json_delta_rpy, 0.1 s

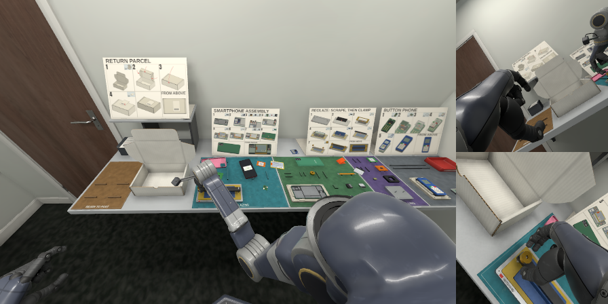R 566 -152 70, 0 0 -100, 99 -14 0, 38, tips 15 20 124, 24 72 126, 7 72 125, -10 40 66, -22 39 59. L 430 281 173, 64 -51 -57, -45 35 -82, 42, tips 15 -8 118, 15 -86 119, 7 -44 74, -10 -40 66, -21 -39 60. Base. Head -30 40. Camera 106 -41 664, 66 -38 -64, -50 -87 0

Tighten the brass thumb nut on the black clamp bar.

{"right": {"position": {"x": 0.4, "y": -0.1, "z": -0.5}, "rotation": {"roll": -0.1, "pitch": 0.1, "yaw": 9.9}, "grip": 0.31, "thumb": {"thumb_x": 0.5, "thumb_y": 5.2, "thumb_z": -1.0}, "index": {"index_x": -0.5, "index_y": -3.7, "index_z": -0.5}, "middle": {"middle_x": -0.5, "middle_y": -2.8, "middle_z": -0.5}, "little": {"little_x": 0.4, "little_y": 0.0, "little_z": -1.0}}, "left": {"position": {"x": -0.1, "y": -0.4, "z": 0.1}}}
